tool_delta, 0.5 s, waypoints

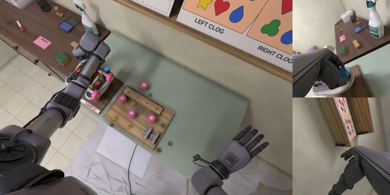R 369 570 43, 82 44 37, 18 -80 57, 96, tips 15 -12 123, 26 105 124, 5 106 125, -16 106 122, -40 102 103. L -347 709 530, 0 100 0, 93 0 -36, 24, tips 15 -27 124, 22 -67 125, 5 -64 125, -11 -40 65, -27 -38 58. Base. Head 33 69. Camera 869, 0 93 36, 100 0 0

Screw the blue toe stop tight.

R500500500500500500500i500500500m500500500r500500500 L502502499499500613484t501486496i499507498m500507497r500499495l500500496 B500500500 E499500
